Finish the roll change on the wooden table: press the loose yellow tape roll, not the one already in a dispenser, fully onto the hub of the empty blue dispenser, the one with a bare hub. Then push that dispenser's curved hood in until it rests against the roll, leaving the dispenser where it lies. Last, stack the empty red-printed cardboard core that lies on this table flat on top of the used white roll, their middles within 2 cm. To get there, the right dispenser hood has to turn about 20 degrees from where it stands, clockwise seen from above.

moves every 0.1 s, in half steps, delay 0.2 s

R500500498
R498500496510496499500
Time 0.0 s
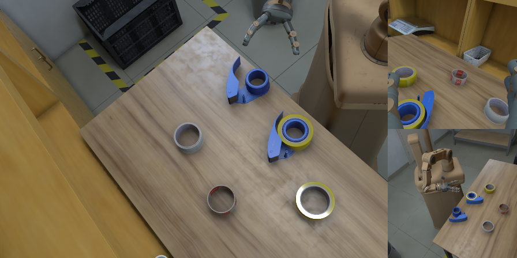C567 R512695378477507403405478521106t500437622i510562623m490562623e544645414

R497502492524488497500
R494504485541480494500
R492506479555472490500
R493508473566470489500
R491512467574474488500
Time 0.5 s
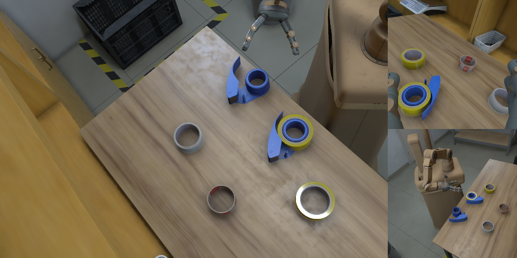C567 R512696376492536407402480500106t500437622i510562623m490562623e544636406

R492516463573480490500
R492518459569486493500
R495520455564492501500
R497522451558498506500
R497526447549502511500
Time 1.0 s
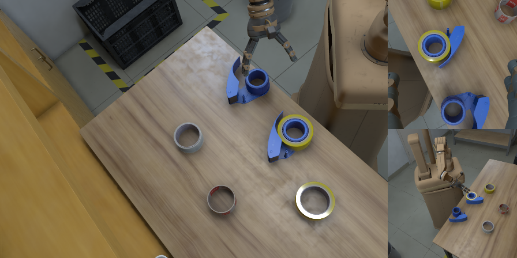C567 R510702366510586451404496474106t500437622i510562623m490562623e547623384

R500528444543504517500
R502530442534506522500
R504532438524506525500
R509534437513508526500
R511538435505512525500
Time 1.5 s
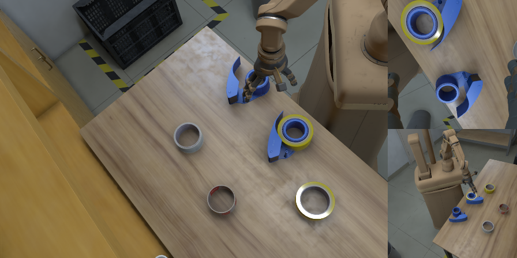C567 R510711351493599486404490475106t500437622i510562623m490562623e552619368

R515538431496516522500
R520540428484518518500
R526542428475524511500
R530544427469532505500
R536546425466536502500
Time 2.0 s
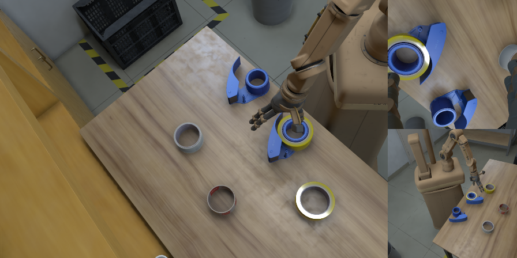C567 R515721332473595482405471492106t500437622i510562623m490562623e553622357

R543548420464536498500
R548550423463532492500
R554550425461530490500
R556550429459526488500
R557548438461520484500
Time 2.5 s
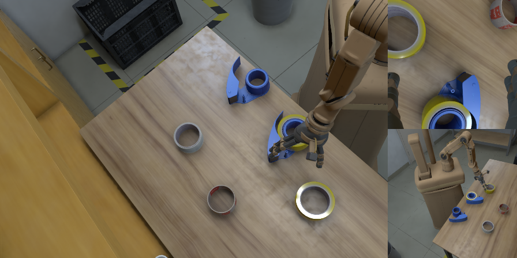C567 R527734311466586462408478531106t500437622i510562623m490562623e553633340

R552542449467516485500
R542534460473512487500
R527522477483506490500
hold
R498502500
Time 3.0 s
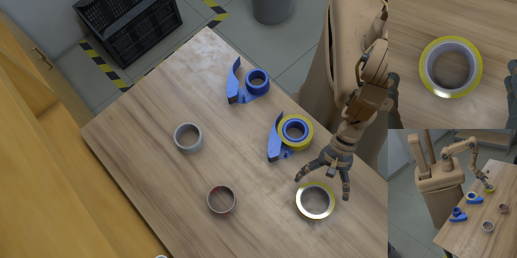C567 R541744297470577444411499546106t500437622i510562623m490562623e557647328

hold
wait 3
R496502500
hold
hold
R498504498
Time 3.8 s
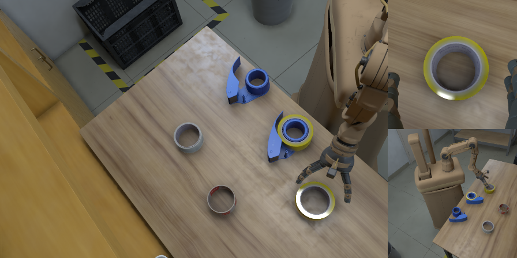C567 R540744297470577443411500546106t500437622i510562623m490562623e556647328

R491522489500502500500
R486542480
R484556478
R484560478
R488552483500502500500
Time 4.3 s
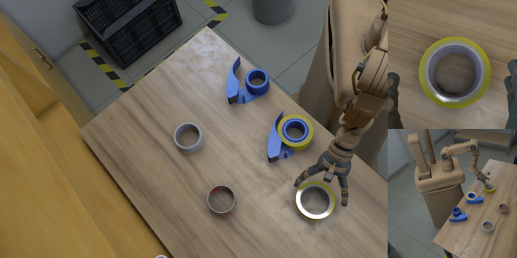C567 R539751295470577443412500547106t500437622i510562623m490562623e555656326

R491540489
R496522496
R498506500
hold
hold
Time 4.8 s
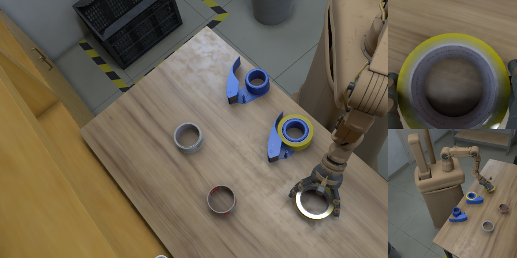C567 R536761291469577444412500548106t500436622i510562623m490563623e555665325

Ri500497500
Ri500495500
hold
Ri500496499
Ri500496499
Ri500496499
Rt500502501i500499501m500499501
Rt500515505i500490503m500488504
Rt500530507i500479504m500477506
Rt500540505i500469502m500468506
Rt500538504i500469501
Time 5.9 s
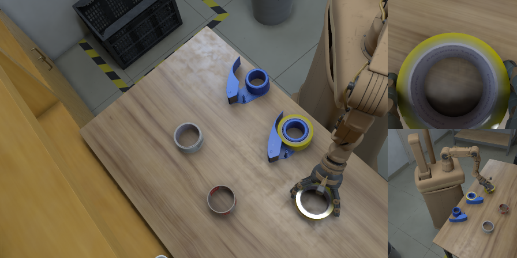C567 R536761291469577444412500548105t500438623i510555623m490561624e555665325

R498502498500500500500i500468500m500473504
Ri500467500m500473504
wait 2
R498478502
R491452505500502500500
R476436516500508500500
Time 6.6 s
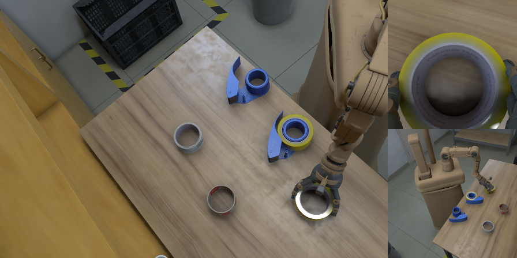C567 R536761291469577444412500548098t500443624i510554623m490557624e554663325

R463432528500514500500
R445448547500522500500
R431468561500528500500
R430482569500532500500
R432490575500532500500
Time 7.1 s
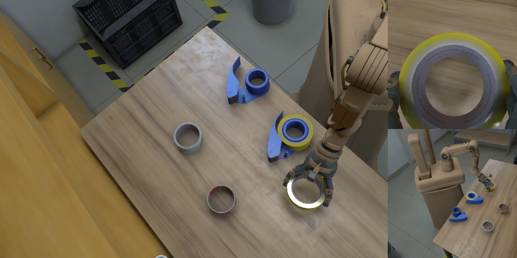C567 R526745300462577448419500559098t500443624i510554623m490557624e548648333

R437494582500532502500
R443496585500534502500
R449498587502534500500
R454500592502534500500t500534503i500466500
R460500594502534500500
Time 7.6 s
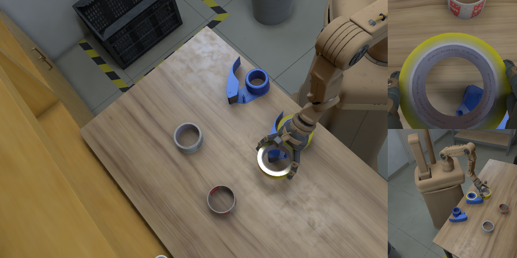C567 R509743322449577461441501581098t500443624i510554623m490557624e537646346

R466500597502536500500
R472500598500536502500
R479502600500536500500
R487502601502536500500
R494500600502536500500
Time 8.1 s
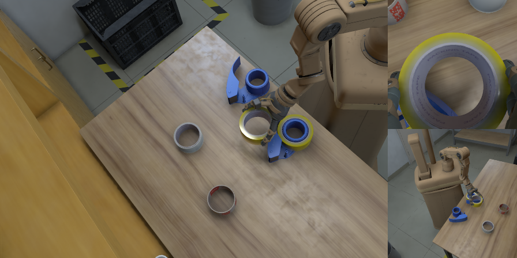C567 R499742350439576479470501595098t500443624i510554623m490557624e530646362

R502500601502536500500
R508502599502536500500
R514504594502534500500
R518506582502532500500
R514514558502524500500
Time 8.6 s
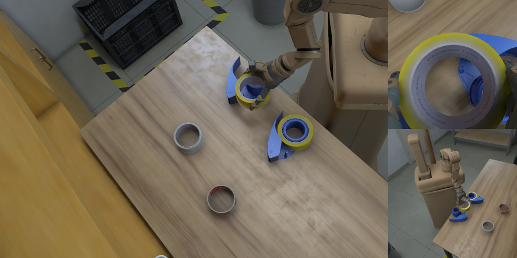C567 R499743378436577501503501600098t500443624i510554623m490557624e528647380

R509522533502514500500
R505516515
hold
Rt500533503i500465500m500475504
hold
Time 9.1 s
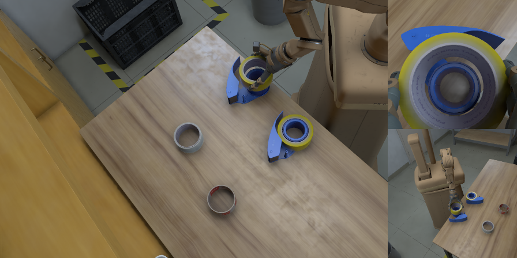C567 R502746390436576511517500598098t500443624i510554623m490557624e528651386

hold
hold
R500498496
R502498496
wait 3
R500506498
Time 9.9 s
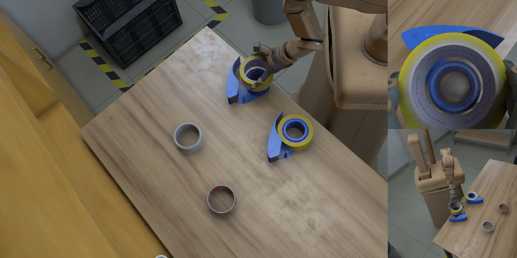C567 R502746390436576511517500598097t500443623i510553623m490557624e527650385

R502512498
R502514498
R500514498
R500510498
R500502498
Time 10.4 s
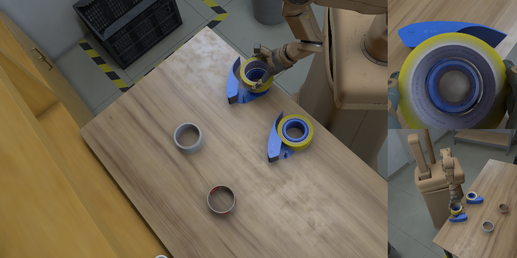C567 R502749390436576511517500598097t500443623i510553623m490557624e527654385

hold
hold
R500516498
R500534498
R500538498
R500534498
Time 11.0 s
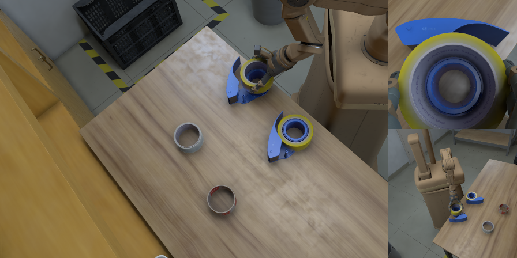C567 R502752390436576511517500598097t500443623i510553623m490557624e526658385

R500528498i500464500m500476504
R500522498
R500518498
R500516498
R500516498t500536503i500470501m500473504
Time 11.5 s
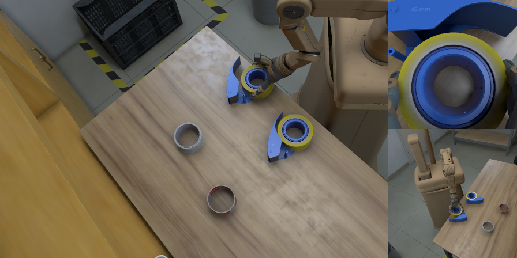C567 R502760390436576511517500598098t500443623i510554623m490557624e525665385

hold
hold
R500508500
R500502500
R500496500
R500494500
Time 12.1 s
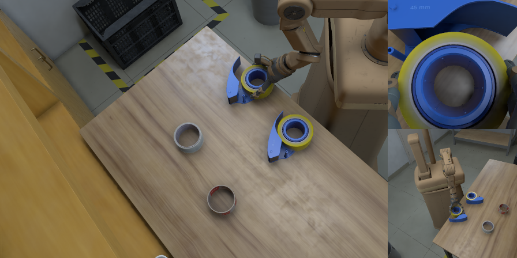C567 R502760390436576511517500599097t500444623i510554623m490557624e525665385

R500494498
hold
hold
hold
R498502500t500517503i500485502m500487503
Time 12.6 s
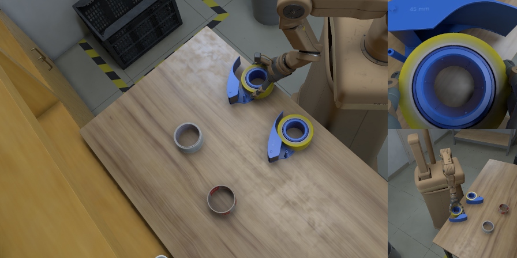C567 R502759390437576511517500598097t500444623i510554623m490557624e525664385

R500506498t500501500i500500501m500500501
R500504498t500499500i500501500m500501500
Rt500499500i500501500m500501500
Rt500499501i500501500m500500501
Rt500499501i500502500
Ri500503501
Rt500502502i500502501m500497502
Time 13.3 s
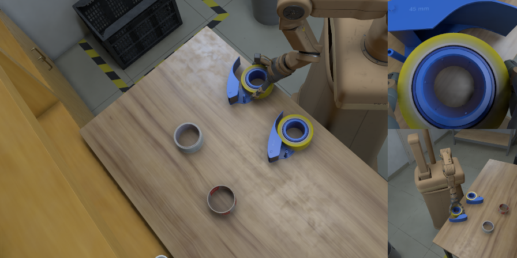C567 R502760390436576511517500598106t500438622i510558623m490563623e525665386

R500498498m500496502
R498482498i500499500m500495502
R492464499498502500500t500504502m500494502
R472452503494506499500t500503501m500495502
R447448505492510501500t500501500m500498501
R425464508488514503500t500498499i500504500m500502499
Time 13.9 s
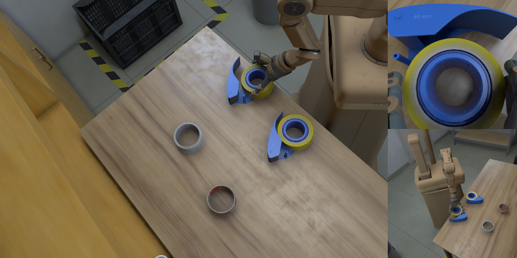C567 R501754390437577511519502598105t500440624i510559624m490559625e526657385

R408484511485518505500t500497498m500504498
R402498510483518504500t500496498
R411508507484518502500
R455522505492512503500m500502499
R502532500498504502500
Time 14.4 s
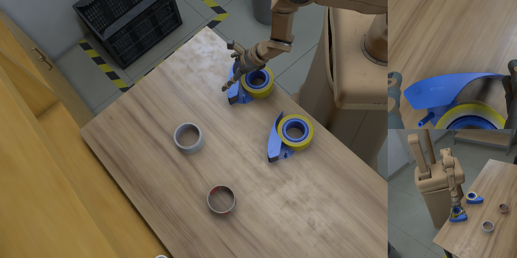C567 R478748393437577510533515593106t500438623i510563623m490561624e526654385

R526522497
R537508494500502500500
R541502492
R539500488500498500500
R533500487
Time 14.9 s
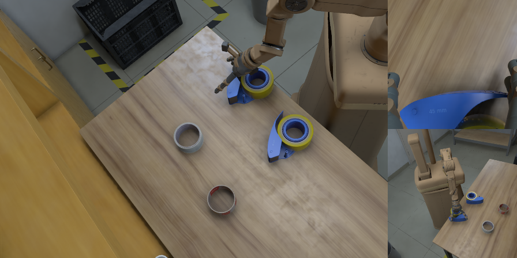C567 R481753393437577511537518591106t500437622i510563624m490562623e526657385

R528502487500498500500
R517502490
hold
hold
hold
